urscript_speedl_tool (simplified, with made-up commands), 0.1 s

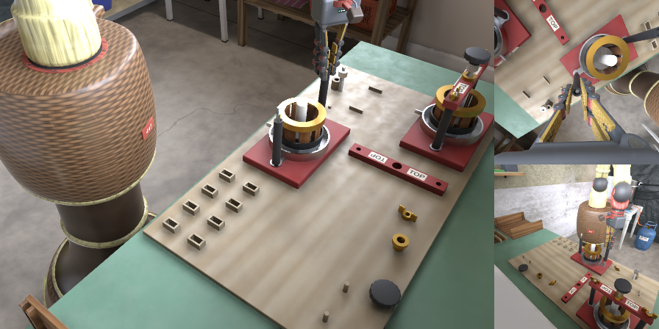R 185 579 939, -1 100 0, -93 -1 -36, 17. Camera 1530, 0 69 73, 100 0 0

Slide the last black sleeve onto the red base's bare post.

speedl(in_tool([0.008, 0.001, 0.104, 0.00, 0.00, 0.00]), a=5)
rq_move(236)
